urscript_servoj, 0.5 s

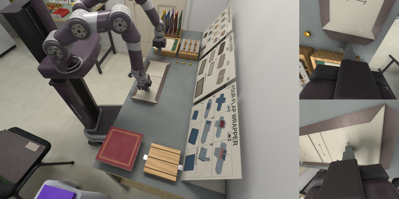R joints -4 58 16 104 -53 -15 74, 439 -114 836, 17 22 -96, -26 -93 -26, 0. L joints 6 57 20 73 2 28 -113, 528 232 870, 4 -2 -100, -97 26 -4, 0. Torso joints 799. Base. Camera 495 -797 1604, -4 61 -79, 100 2 -3
servoj([-0.0756, 1.0073, 0.2724, 1.8231, -0.9318, -0.2568, 1.2982]) # right
rq_move(255) # right
servoj([0.1002, 1.0011, 0.3417, 1.2729, 0.0434, 0.4911, -1.9711]) # left
rq_move(255) # left
set_torso([0.799])
set_base([0.000, 0.000, 0.0000])

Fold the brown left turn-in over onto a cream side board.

servoj([-0.0791, 1.0250, 0.2856, 1.7978, -0.9091, -0.2569, 1.2787]) # right
servoj([0.1054, 1.0102, 0.3370, 1.2635, 0.0206, 0.5019, -1.9564]) # left
set_base([0.000, 0.000, -0.0002])
